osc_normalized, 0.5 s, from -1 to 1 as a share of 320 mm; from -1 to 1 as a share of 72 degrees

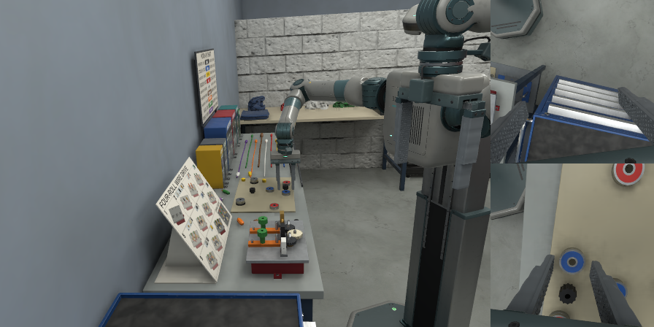R 394 -412 45, -1 0 -100, 93 -37 -1, 51. L 510 491 449, 0 0 -100, 0 100 0, 128. Base. Camera 994 969 684, -27 -91 -33, -95 30 -5

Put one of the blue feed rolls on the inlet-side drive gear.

[-0.001, -0.001, -0.041, 0.000, 0.000, 0.000, 0.20, 0.000, 0.000, 0.000, 0.000, 0.000, 0.000, -1.00, 0.000, 0.000, 0.000]
